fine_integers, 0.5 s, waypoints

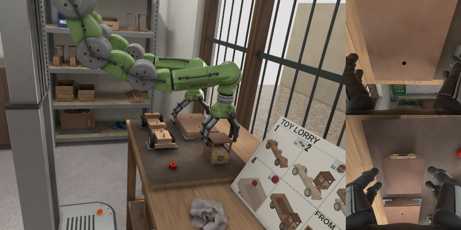R 595 -294 916, -1 0 -100, -100 0 1, 103, tips 18 -60 147, 18 60 147, -18 60 147, -18 -60 147. L 606 44 868, -1 0 -100, -100 0 1, 126, tips 18 95 132, 18 -95 133, -18 -95 133, -18 95 133. Base. Camera 136 -1144 1364, 28 89 -36, 96 -27 8
59498,-29438,91611,22184,-22187,-61,10340,1816,-5981,14651,1842,5959,14703,-1842,5972,14676,-1842,-5980,14691,60648,4374,86842,22171,-22203,-86,12610,1842,9462,13215,1842,-9455,13330,-1842,-9456,13330,-1842,9454,13331,0,0,0

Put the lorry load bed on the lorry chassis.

59401,-29453,86859,22201,-22218,-14,9003,1816,-5360,14651,1842,5285,14698,-1842,5228,14671,-1842,-5307,14685,60591,4329,84594,22193,-22223,-24,12610,1842,9105,13510,1842,-9175,13488,-1842,-9180,13486,-1842,9203,13464,-1,6,0
